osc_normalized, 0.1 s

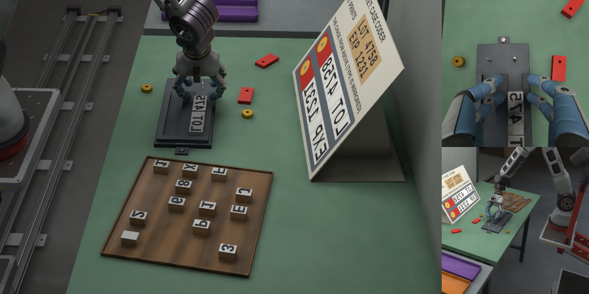R 739 173 51, 0 42 -91, 100 0 0, 39, tips 18 -27 146, 18 28 147, -18 28 146, -18 -28 147. Camera 857 -1201 927, -4 80 -60, 100 5 -1

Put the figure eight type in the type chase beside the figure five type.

[-0.003, -0.077, 0.064, 0.000, 0.000, -0.007, 0.38, 0.000, 0.000, 0.000, 0.000, 0.000, 0.000, 0.000, 0.000, 0.000, 0.000, 0.000, 0.000]
